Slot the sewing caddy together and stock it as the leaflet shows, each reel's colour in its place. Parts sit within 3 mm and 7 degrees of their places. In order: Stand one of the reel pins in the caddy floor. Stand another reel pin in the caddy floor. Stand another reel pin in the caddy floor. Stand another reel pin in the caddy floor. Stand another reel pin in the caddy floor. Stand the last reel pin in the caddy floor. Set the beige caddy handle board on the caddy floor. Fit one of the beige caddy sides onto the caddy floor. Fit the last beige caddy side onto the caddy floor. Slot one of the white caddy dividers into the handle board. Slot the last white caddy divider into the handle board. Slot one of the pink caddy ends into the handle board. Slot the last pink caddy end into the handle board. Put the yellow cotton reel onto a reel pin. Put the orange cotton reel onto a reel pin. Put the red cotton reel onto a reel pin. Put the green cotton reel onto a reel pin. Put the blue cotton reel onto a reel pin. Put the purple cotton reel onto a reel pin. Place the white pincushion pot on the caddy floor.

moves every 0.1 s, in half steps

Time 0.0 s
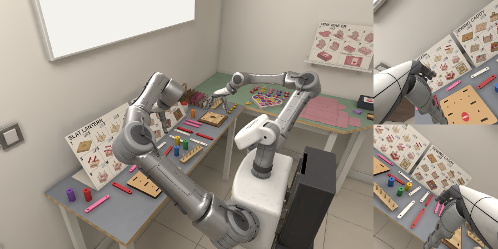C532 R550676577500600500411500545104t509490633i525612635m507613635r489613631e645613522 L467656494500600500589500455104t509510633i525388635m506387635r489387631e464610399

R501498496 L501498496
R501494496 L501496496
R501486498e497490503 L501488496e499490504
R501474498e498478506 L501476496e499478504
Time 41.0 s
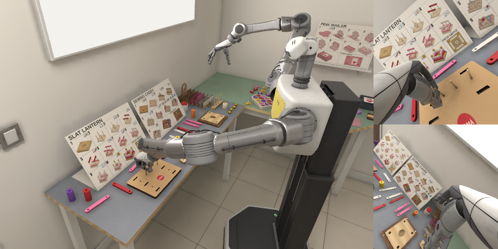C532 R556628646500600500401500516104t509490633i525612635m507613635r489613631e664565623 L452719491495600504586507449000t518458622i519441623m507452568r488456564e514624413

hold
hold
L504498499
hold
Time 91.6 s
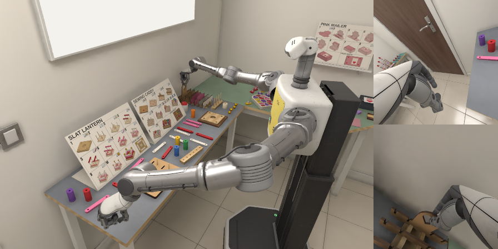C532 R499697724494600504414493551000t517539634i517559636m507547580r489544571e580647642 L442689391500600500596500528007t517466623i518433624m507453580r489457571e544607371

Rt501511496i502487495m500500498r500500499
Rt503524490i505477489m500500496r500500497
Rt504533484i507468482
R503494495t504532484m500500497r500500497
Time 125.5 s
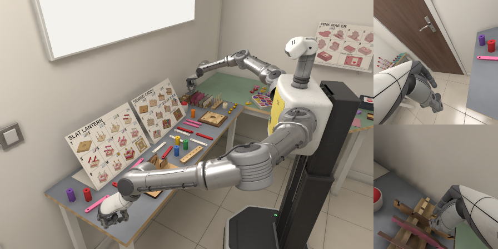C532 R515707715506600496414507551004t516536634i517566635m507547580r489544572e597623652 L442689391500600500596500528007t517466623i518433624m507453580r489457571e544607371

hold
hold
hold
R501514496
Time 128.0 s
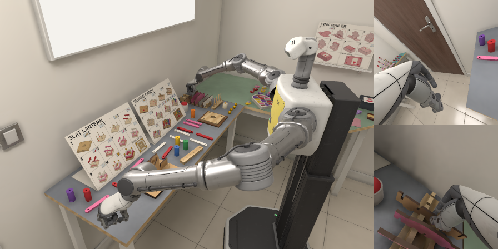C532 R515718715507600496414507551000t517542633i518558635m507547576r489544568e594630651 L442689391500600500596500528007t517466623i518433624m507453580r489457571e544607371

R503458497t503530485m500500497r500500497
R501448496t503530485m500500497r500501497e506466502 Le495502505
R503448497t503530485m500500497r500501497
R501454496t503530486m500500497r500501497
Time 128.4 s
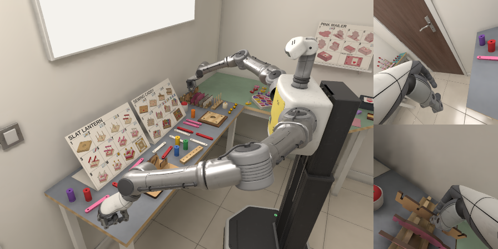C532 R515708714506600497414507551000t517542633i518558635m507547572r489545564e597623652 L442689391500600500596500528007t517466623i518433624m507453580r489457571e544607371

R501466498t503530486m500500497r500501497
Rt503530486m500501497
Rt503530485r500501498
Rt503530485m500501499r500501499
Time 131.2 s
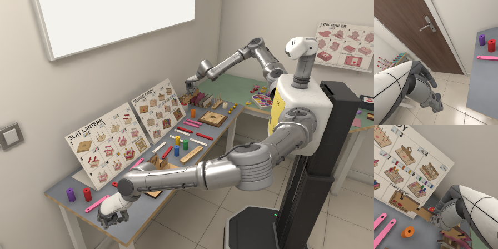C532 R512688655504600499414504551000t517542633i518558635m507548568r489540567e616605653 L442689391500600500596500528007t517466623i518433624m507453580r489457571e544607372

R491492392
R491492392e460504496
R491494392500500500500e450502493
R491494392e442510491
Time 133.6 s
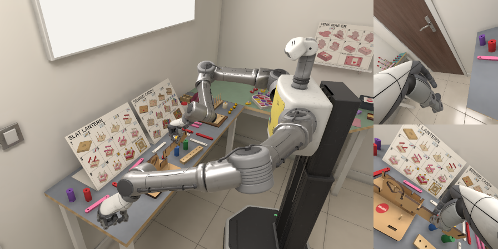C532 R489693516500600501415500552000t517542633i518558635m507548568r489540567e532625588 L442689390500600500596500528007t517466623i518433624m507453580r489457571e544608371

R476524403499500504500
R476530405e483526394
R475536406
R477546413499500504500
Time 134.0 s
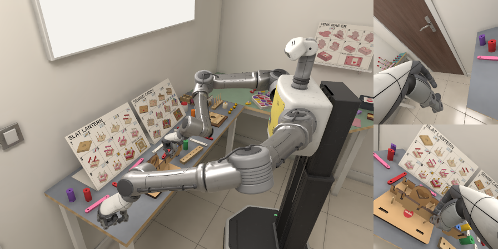C532 R483700494499600501415499552000t517542633i518558635m507548568r489540567e528631565 L442689390500600500596500528007t517466623i518433624m507453580r489457571e545608371

R480554428501500504500
R486554453
R492548477e507530458
R497528495
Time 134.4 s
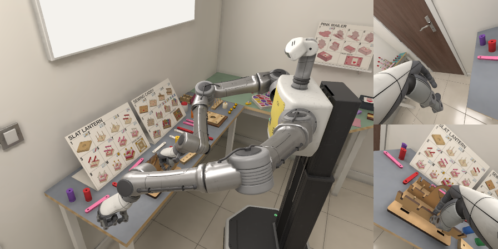C532 R479712482498600502415498552000t517542633i518558635m507548568r489540567e529639551 L442689390500600500596500528007t517466623i518433624m507453580r489457571e544607371

R501508502
hold
hold
R501498502
hold
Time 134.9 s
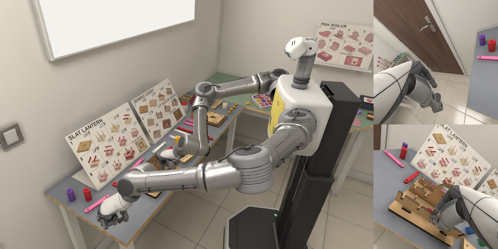C532 R479713482498600502415497552000t517542633i518558635m507548568r489540567e529639551 L442689390500600500596500528007t517466623i518433624m507453580r489457571e544607371

R503498505
R502498507
hold
hold
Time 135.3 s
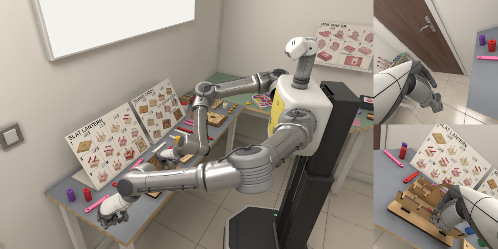C532 R479713483498600502415497552000t517542633i518558635m507548568r489540567e529639551 L442689390500600500596500528007t517466623i518433624m507453580r489457571e544607371

hold
R504510501
R504522501
R504524501
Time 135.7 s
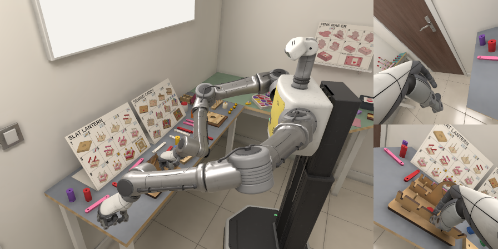C532 R479717483498600502415497552000t517542633i518558635m507548568r489540567e529641551 L442689390500600500596500528007t517466623i518433624m507453580r489457571e544607371

R502520501499498502500
R501510502
hold
hold
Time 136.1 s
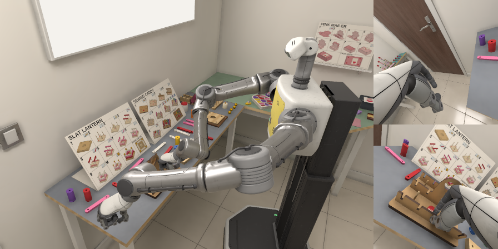C532 R479719483497600502414497551000t517542633i518558635m507548568r489540567e530643551 L442689390500600500596500528007t517466623i518433624m507453580r489457571e544607371

hold
Rt503515494i503485493r500499501
Rt500499500i500499500r500499500
Ri499500500r500501500
Ri499500500r500501499
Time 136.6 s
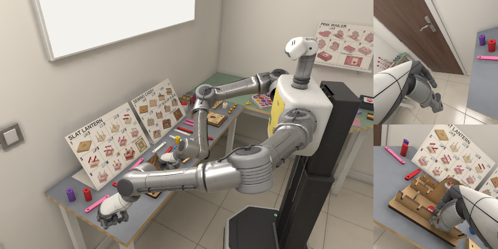C532 R479719483497600502414497551000t517540634i518559635m507548568r489540567e530643551 L442689390500600500596500528007t517466623i518433624m507453580r489457571e544607371

Rt500500499i500500499
Ri500501499
Rt500497500i500503500
R504498501i500504500
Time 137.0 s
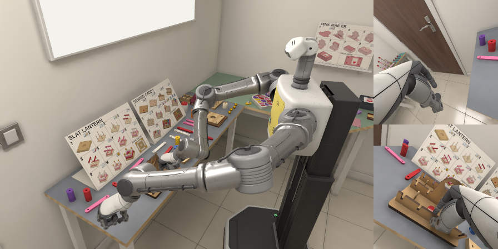C532 R479719483497600502414497551000t517539633i518561635m507548568r489540566e530643551 L442689390500600500596500528007t517466623i518433624m507453580r489457571e544607371

Rm500500501r500500501
Rm500499505r500501503
Rt500499501i499502501m500499504r500502504
Rt500499501m499499508
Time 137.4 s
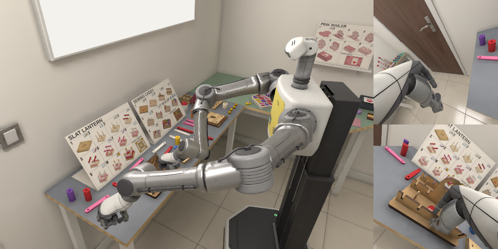C532 R479719483497600502414497551003t516537634i517565635m507547572r489541569e530643551 L442689390500600500596500528007t517466623i518433624m507453580r489457571e544607371

Rt500499501r500502502
R501486502m500500505
R501464502
R507454514m500500502
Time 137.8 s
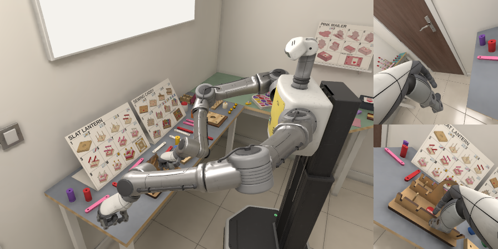C532 R479716483497600501414497551004t516536635i517566636m507547578r489543571e529641552 L442689390500600500596500528007t517466623i518433624m507453580r489457571e544607371

R513458537e493472535
R519466561e494472561
R525472585e497478580
R530480599e503482592
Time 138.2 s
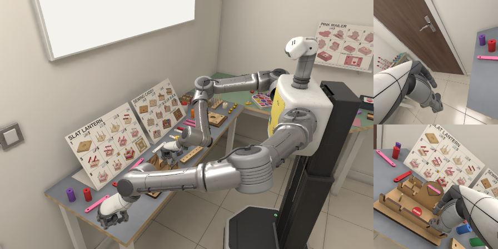C532 R482708495496600501414496551004t516536635i517566636m507547580r489543571e528635565 L442689390500600500596500528007t517466623i518433624m507453580r489457571e544607371

R532484606e509482598
R532486606e517488600
R532488606e523486599
R532492606501500496500e528482596
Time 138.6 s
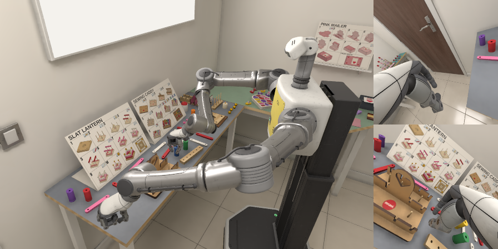C532 R489705517496600501414496551004t516536635i517566636m507547580r489543571e532632588 L442689390500600500596500528007t517466623i518433624m507453580r489457571e544607371

R532492606e534482596
R534492606e541488594
R534494606e546484591
R532494606e553484589
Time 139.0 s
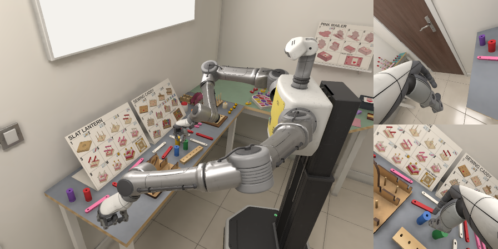C532 R496704540498600501414497551004t516536635i517566636m507547580r489543571e541628609 L442689390500600500596500528007t517466623i518433624m507453580r489457571e545608371

R532494604e558486586
R532494604e563482583
R532496606e572484581
R531494603e575476576
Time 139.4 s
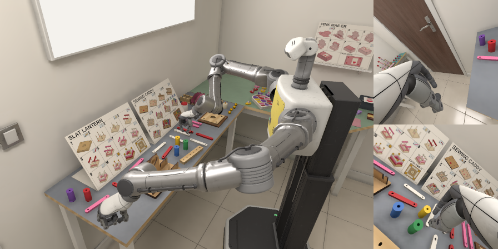C532 R502702562498600501414497551004t516536635i517566636m507547580r489543571e556624628 L442689390500600500596500528007t517466623i518433624m507453580r489457571e544608371

R532498604
R532498604
R532496604
R532496606498500499500e594474552
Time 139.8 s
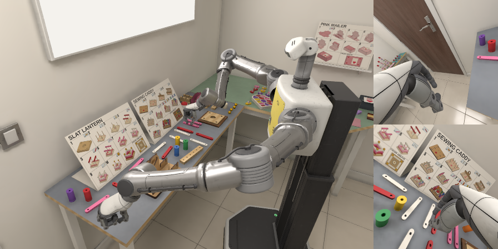C532 R508702582498600501414498551004t516536635i517566636m507547580r489543571e576620643 L442689390500600500596500528007t517466623i518433624m507453580r489457571e544608371

R532498604e589468540
R532498604
R532498604
R532498604501500498500
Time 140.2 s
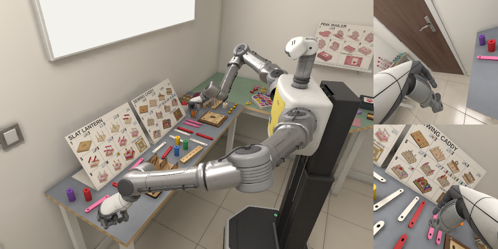C532 R516702607498600500414498551004t516536635i517566636m507547580r489543571e597613651 L442689390500600500596500528007t517466623i518433624m507453580r489457571e544608371

R531498603
R531498603
R532500604
R532500604
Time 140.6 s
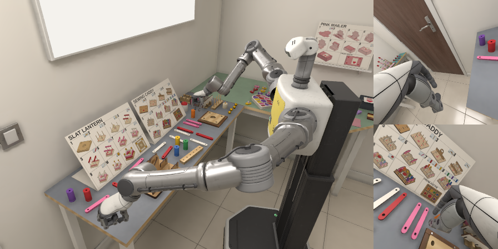C532 R523702630499600501414499551004t516536635i517566636m507547580r489543571e615608654 L442689391500600500596500528007t517466623i518433624m507453580r489457571e544608371

R532500604
R531500601
R531500601
R533502602
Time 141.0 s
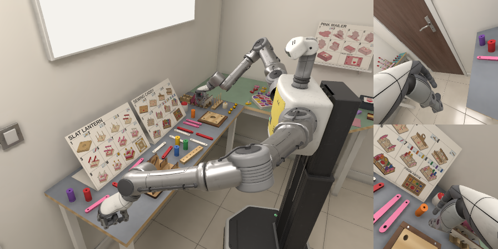C532 R530702652499600501414499551004t516536635i517566636m507547580r489543571e627605653 L442689391500600500596500528007t517466623i518433624m507453580r489457571e544608371

R532504604
R531504601500500500500
R532506599
R529508586
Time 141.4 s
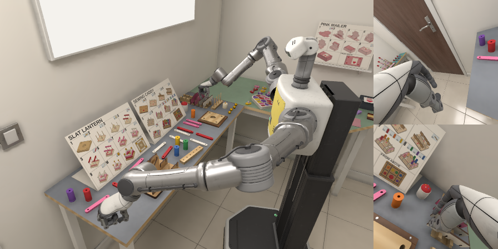C532 R536704675500600500414500550004t516536635i517566636m507547580r489543571e632603653 L442689391500600500596500528007t517466623i518433624m507453580r489457571e544608371

R522510566500502500500
R512508540
R506504516
hold
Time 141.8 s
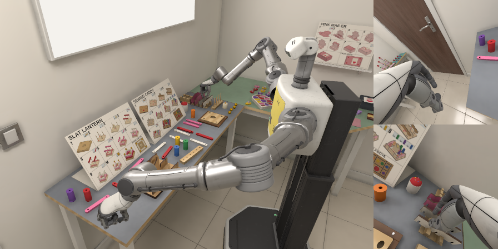C532 R539706685500600499414500551004t516536635i517566636m507547580r489543571e631604653 L442689391500600500596500528007t517466623i518433624m507453580r489457571e544608371

hold
hold
hold
hold
R501498496
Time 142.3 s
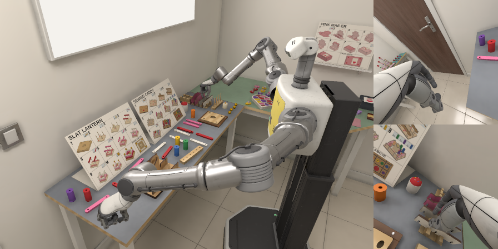C532 R539706685500600500414500551004t516536635i517566636m507547580r489543571e631604653 L442689391500600500596500528007t517466623i518433624m507453580r489457571e544608371

hold
hold
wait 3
Re503512503
hold
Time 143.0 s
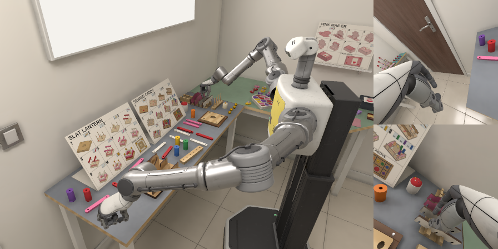C532 R539706684500600500414500551004t516536635i517566636m507547580r489543571e632605653 L442689391500600500596500528007t517466623i518433624m507453580r489457571e544608371

Re503514503
hold
Re503516503
hold
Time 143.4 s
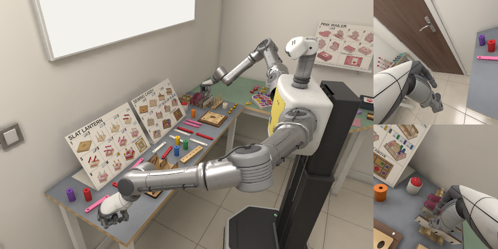C532 R539706684500600500414500551004t516536635i517566636m507547580r489543571e633607653 L442689391500600500596500528007t517466623i518433624m507453580r489457571e544608371

Re510518503
R501496498
Re512522503
Re514526504
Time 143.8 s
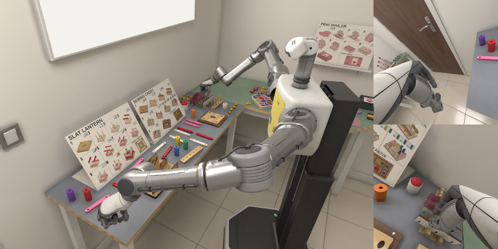C532 R539706684500600500414500551004t516536635i517566636m507547580r489543571e636609654 L442689391500600500596500528007t517466623i518433624m507453580r489457571e544608371

Re514528504
Re514530504
Re515540504
Re520544503
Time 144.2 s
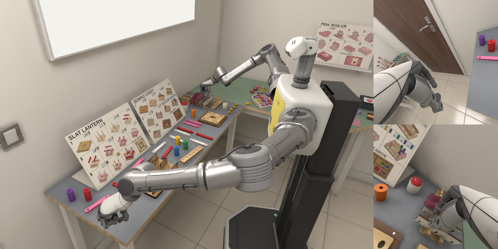C532 R539706684500600500414500551004t516536635i517566636m507547580r489543571e639615654 L442689391500600500596500528007t517466623i518433624m507453580r489457571e544608371

Re524554502
R501498498e522566502
Re523580500
Re522590495
